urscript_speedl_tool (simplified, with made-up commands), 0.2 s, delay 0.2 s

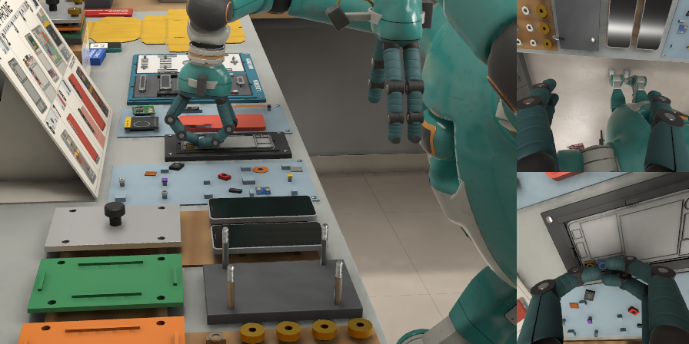R -94 516 1380, -8 100 0, 99 8 -8, 3, tips 0 -12 129, 12 11 132, -12 6 129. L 163 327 1000, 0 100 0, -11 0 99, 126, tips 0 75 145, 12 -74 147, -12 -74 147. Base. Camera 526, 0 38 93, 100 -1 0

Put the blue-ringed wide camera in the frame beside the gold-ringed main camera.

right: speedl(in_tool([0.000, 0.000, 0.000, 0.00, 0.00, 0.00]), a=5)
right: rq_move(255)
right: set_thumb([0.000, 0.000, 0.000])
right: set_index([0.000, 0.000, 0.000])
right: set_middle([0.000, 0.000, 0.000])
left: speedl(in_tool([0.000, 0.000, 0.000, 0.00, 0.00, 0.00]), a=5)
left: rq_move(0)
left: set_thumb([0.000, 0.000, 0.000])
left: set_index([0.000, 0.000, 0.000])
left: set_middle([0.000, 0.000, 0.000])
set_base([0.000, 0.000, 0.00])
